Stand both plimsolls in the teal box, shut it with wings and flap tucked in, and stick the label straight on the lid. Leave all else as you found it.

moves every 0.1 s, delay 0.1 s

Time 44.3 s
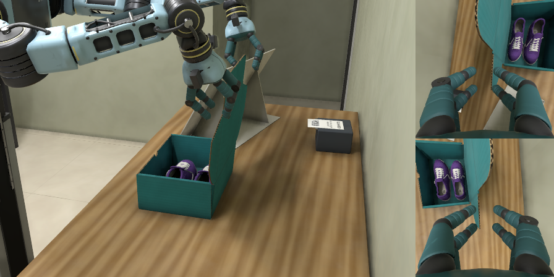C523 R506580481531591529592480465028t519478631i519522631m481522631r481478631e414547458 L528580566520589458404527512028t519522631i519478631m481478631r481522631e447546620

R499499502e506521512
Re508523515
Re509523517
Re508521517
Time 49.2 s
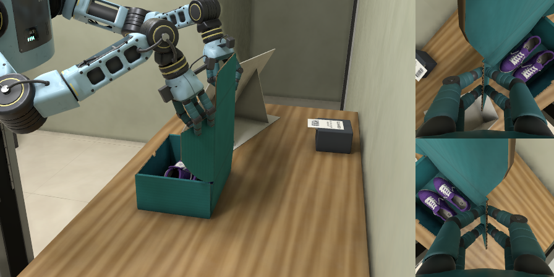C523 R497594491540591507546487412000t519495630i519507630m481506630r481494630e408572462 L515594561531591475417513446000t518506629i519494630m481493630r481505630e444563627

R491500509509524500500 L488500497493477504500
R493500509511522500500 L490500497491477505500
R494500508513521500500 L492500496489478506500
R496500508514521500500 L493500496487479507500
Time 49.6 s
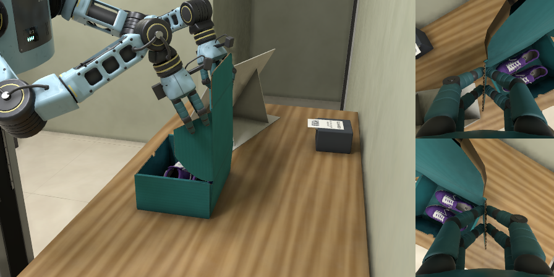C523 R494594494542591504520495402000t519495630i519507630m481506630r481494630e407575464 L511594560535591477434506425000t518506630i519494630m481493630r481505630e442566627

R497499508515520500500 L494499496486480507500
R497499508516520499500i500461465m500458462r500539464 L494499496485480506500
R497500508516519497500 L494500496485480505500i500539465m500540463r500460463
R495501507514517494500 L492501497485482502500
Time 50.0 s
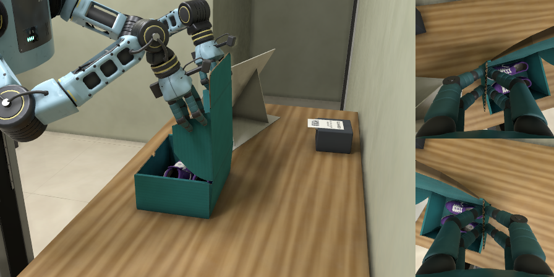C523 R493594496543590509497511401000t519494630i519506629m481506630r481494630e406578466 L509594559533590472454489412000t518507630i519495629m481494629r481506630e441570627

R491502507512514491500 L488502498485486498500
R483506508508509486500i500462466m500459463r500540462 L482506502486492491500i500538467m500539465
R476509508504503481500 L475509506487497485500
R470513508501499477500i500463467m500460464 L471513508488501480500
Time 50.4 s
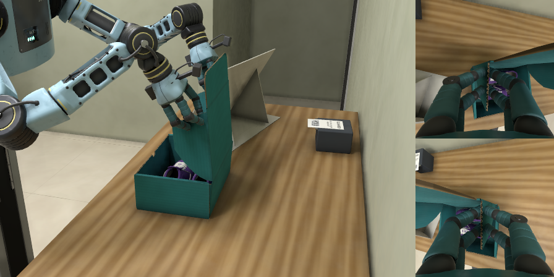C523 R492595498553584513482526405000t519494630i519505628m481505629r481493630e399584466 L506595557540584464470475408000t518507630i519495629m481495629r481506631e436577631

R469516508500497475500 L469516509488503478500
R470519508499496475500i500463469m500461466r500541461 L471519509489504478500t500469477i500537468m500538467r500458461
R472521507499495475500 L472521508489505477500
R474523507498495475500e434504499 L474523508489505477500
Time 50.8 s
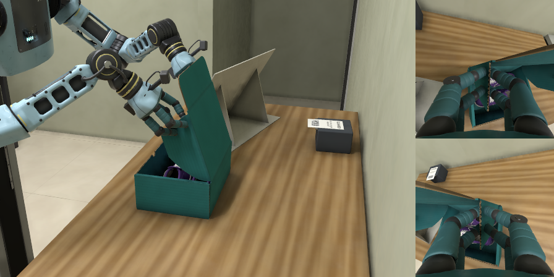C523 R482599501573567514491530405000t519493631i519505628m481504629r481493630e378590461 L497599560557567453462471412000t518508631i519496628m481495628r481507631e423588644

R475525506498495475500 L476525507490505477500i500536469m500538468
R477526506497495475500 L477527507490505477500
R478528506497494475500t500532477i500465470m500461467r500542460 L479528506491506476500
R480529505496494475500 L480530506491506476500i500535471m500537469r500458460
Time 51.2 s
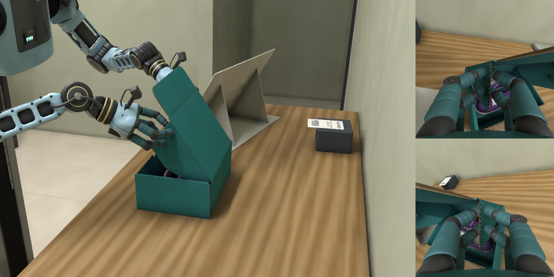C523 R475606503588544517504528404000t519493631i519504628m481504629r481492631e357592462 L489606562569545443450473418000t518508631i519496628m481495628r481507631e407595654

R481531505496494475500 L482531505491506476500
R483532504496494475500i500465471m500462468r500542459 L484533505492506476500
R485532504496494477500 L486532504493506477500
R489524503497496483500 L489524503495505483500
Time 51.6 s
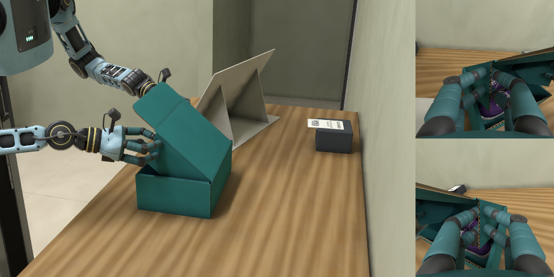C523 R469615504596519521517520403000t519493631i519504628m481504628r481492631e343595474 L484615564574520435438480424000t518508631i519497628m481496628r481507631e391600654

Lt500467476i500535472m500536470r500457458
hold
Rt500533476i500466473m500462470r500543458
hold
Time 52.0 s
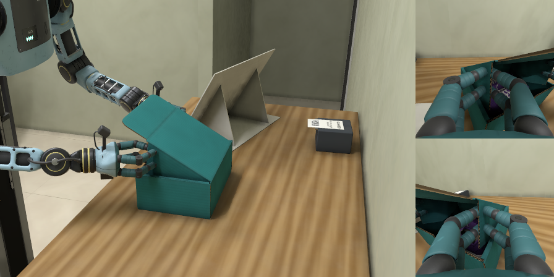C523 R466621505597506523522513403000t519492631i519504628m481504628r481492631e340598481 L481621564573507432433487427000t518509631i519497628m481495628r481507631e383603650

hold
Rt500518490i500481489m500479488r500527483 Lt500481490i500519489m500521488r500473483
Rt500499500i500499500m500500499r500500499 Lt500499500i500500499m500501500r500499500
Rt500498500i500502500m500502500r500498500 Lt500502500i500498500m500498500r500502500
Rt500496500i500504500m500504500r500496500 L499500500t500504499i500496500m500496500r500504499
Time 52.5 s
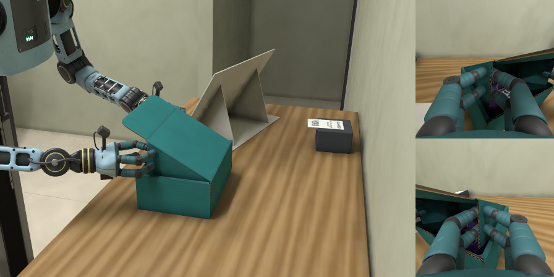C523 R466621505597506523522514403000t519491631i519505628m481505629r481491631e340598482 L481621564573507432434487426000t518509631i519496628m481495628r481508632e383603650

Rt500493499i500509501m500508501r500494499 Lt500506499i500493501m500492501r500507499
R500500501500499500500t500493499i500512502m500511502r500494499 Lt500506499i500490502m500490502r500507499
R500500501t500496500i500512503m500512503r500496500 Lt500504500i500490502m500488502r500505499
Rt500499500i500504502m500510502 Lt500501500i500495502m500490502r500502500
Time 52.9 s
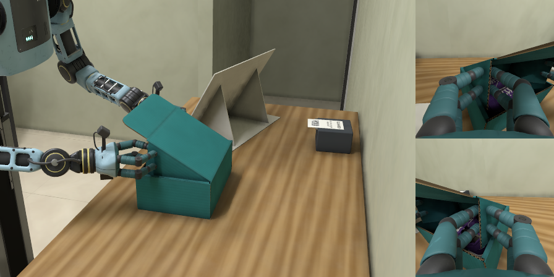C523 R466621505597506524523514404012t519485631i519512629m481512629r481485631e340598481 L481621564573506432433486427010t518515631i519489629m481488629r481514631e384603650

R496499502 L497500501m500496501
R489498503m500501501 L490499502m500502501
R481497503t500499500i500501500m500498500r500499500 L482497506t500502500i500498500m500502500r500502500
R473496501 L476496511i500498500
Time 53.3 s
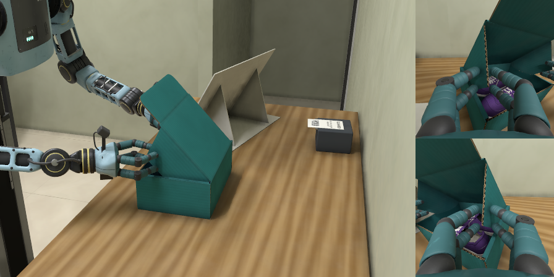C523 R465621505597506524523514404017t519483631i519517631m481521631r481483631e339597481 L481621564573506432433486427016t518516631i519484631m481480631r481516631e383603651

R469496490 L477496522
R470496475t500499500r500499500 L485497534
R475497461500500500500 L494496543
R481498454500501501500 L501494546501500500500
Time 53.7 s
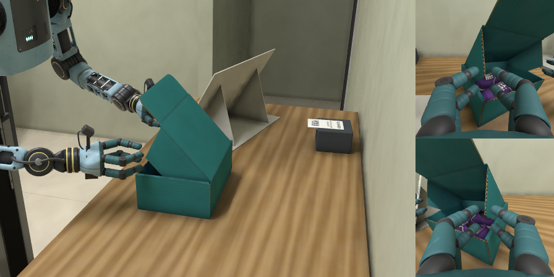C523 R456620503597506524523514404020t519482631i519518631m481519631r481483631e331592480 L474620571573507432433486427020t518518631i519482631m481482631r481518631e376601656

R492498453501505505500t500490500i500510500m500509500r500490500 L504488539506499501500t500504500i500496500m500496500r500504500
R508498457502509510500 L504479525512499503500
R525497463503512515500 L505468510517499504500
R540495470504514518500 L507462499520499505500e542465534
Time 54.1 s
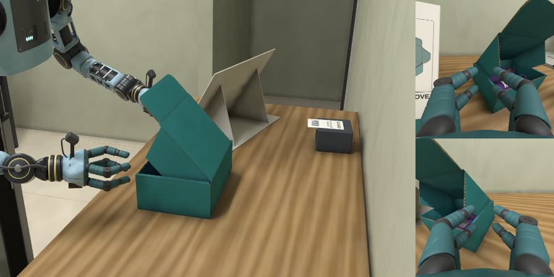C523 R452620488597511521519516403033t519475631i519524631m481524631r481476631e328585472 L474617584573512433433489426025t518521631i519480631m481480631r481521631e376593668

R552492476505514520500e547506470 L510459493522500505500
R560488482506513522500 L513457492523500506500
R565484488507512522500 L515456493524502506500
R567479493507510522500 L516455494524503506500
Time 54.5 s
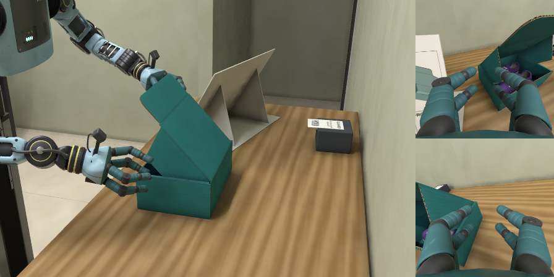C523 R468618479595530508501524403040t519472631i519528631m481528631r481472631e341587463 L477604582572531438434504425028t518522631i519478631m481478631r481522631e392581678

R567476499507508522500 L517453493524505506500
R567474505507505522500 L517450492524507505500
R566474513508503522500 L516447489523509504500
R565476522508500521500 L515445486523511503500
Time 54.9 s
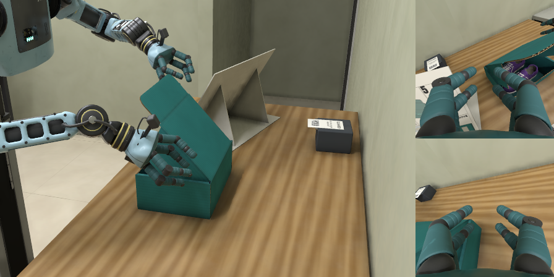C523 R490613477585552502484530406040t519472631i519528631m481528631r481472631e369586456 L484590580567552447431520431028t518522631i519478631m481478631r481522631e411572676

R561480533508496520500 L510445480522512502500
R555488544508493519500 L503447473521513501500
R544499552507491519500 L493454465520514499500
R530512558506489518500 L483465457518515497500e540475454
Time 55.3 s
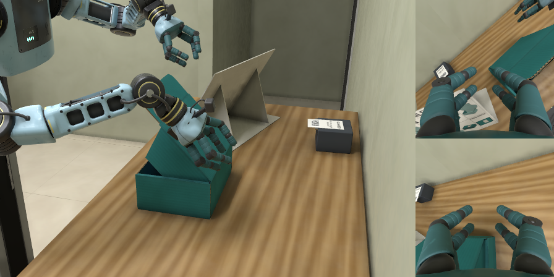C523 R511608486571570510478534409040t519472631i519528631m481528631r481472631e398584465 L488573574559566454422534447028t518522631i519478631m481478631r481522631e428565665

R517523556504488517500 L473479452517516495500e532480457
R507531549503487515500 L466492451515517493500e524486459
R501533539503487513500 L462502452514518491500e518492463
R498532529502488511500 L462510455512518489500e513496467
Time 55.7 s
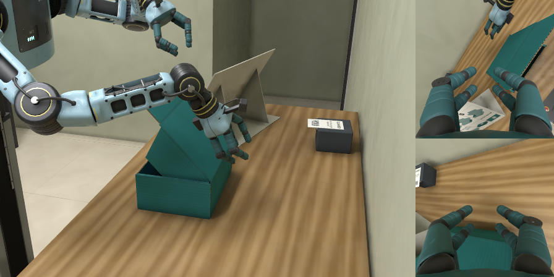C523 R519615504553582522483536408040t519472631i519528631m481528631r481472631e415579479 L481564560555573458416546470028t518522631i519478631m481478631r481522631e440558650

R497525519501491508500 L463515458511518487500
R497515510 L464519461509518486500
L466521464508517486500
L470522468506516485500
